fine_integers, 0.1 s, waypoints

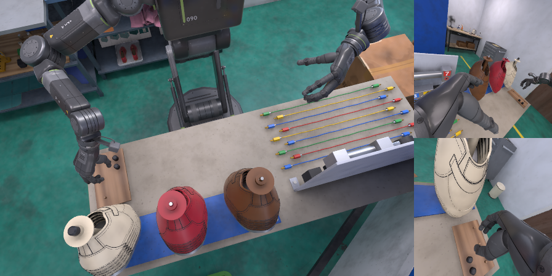R 436 -455 168, -1 11 -99, 68 -73 -9, 34, tips 15 22 125, 23 71 125, 7 71 126, -10 40 66, -21 39 60. L 391 216 379, -19 -83 -53, -96 26 -7, 96, tips 16 12 123, 21 -102 125, 3 -106 126, -13 -107 122, -27 -102 104. Base. Camera 745 -155 993, -37 8 -92, 26 97 -2
43589,-45537,16785,-28252,-11161,-431,3405,1502,2214,12474,2348,7130,12545,657,7108,12557,-987,4001,6597,-2105,3870,6001,39108,21635,37885,13288,-18137,8159,9600,1560,1219,12303,2072,-10167,12549,339,-10592,12580,-1306,-10714,12183,-2740,-10155,10372,0,0,0

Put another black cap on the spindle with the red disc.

37407,-45815,7582,-29470,-10864,-37,3378,1516,2203,12473,2345,7135,12543,654,7114,12553,-994,4004,6571,-2180,3967,5896,39063,21636,37874,13287,-18137,8164,9600,1516,1157,12338,2098,-10491,12478,343,-10610,12578,-1296,-10529,12169,-2790,-10338,10259,-65,83,1
